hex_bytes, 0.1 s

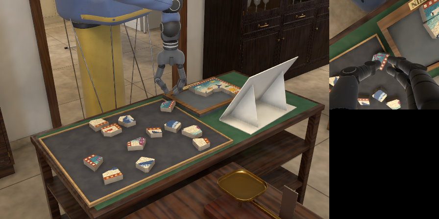R 14 617 1380, 0 100 0, 100 0 7, 14, tips 0 -19 177, 15 17 178, -15 17 178. Camera 710, -1 46 89, 100 2 0

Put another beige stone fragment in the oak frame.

77B7D37EF800800800BEA800800800800800800800800800
